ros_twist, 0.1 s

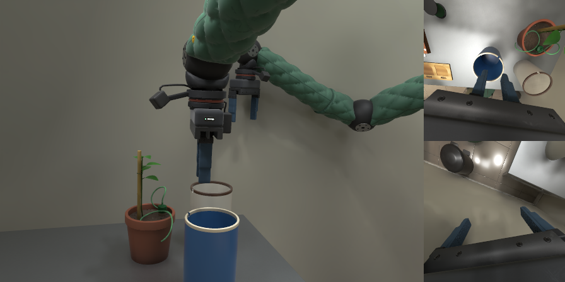R 813 85 1135, 0 0 -100, 0 100 0, 110. L 585 539 1080, 0 0 -100, 74 -68 0, 30. Camera 197 992 1248, 62 -76 -18, -77 -64 5

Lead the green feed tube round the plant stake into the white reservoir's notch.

right_twist: {linear: {x: -0.001, y: 0.002, z: 0.000}, angular: {x: 0.00, y: 0.00, z: 0.00}}
right_gripper: {position: 0.110}
left_twist: {linear: {x: 0.076, y: -0.042, z: -0.042}, angular: {x: -0.01, y: 0.01, z: -1.18}}
left_gripper: {position: 0.030}
